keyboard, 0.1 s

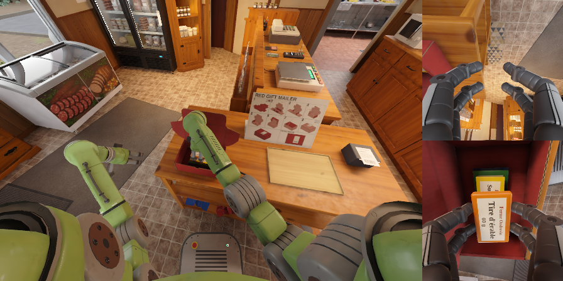R -56 631 412, 2 100 9, -22 10 -97, 51, tips 18 -34 146, 18 33 146, -18 33 146, -18 -34 146. L -379 601 370, 15 87 47, -97 5 23, 30, tips 18 23 147, 18 -23 147, -18 -23 147, -18 23 147. Base. Head 0 52. Camera 1602, 0 79 62, 100 0 0

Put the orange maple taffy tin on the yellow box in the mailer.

R> d1 f15 w3 k2 x15 L> x1
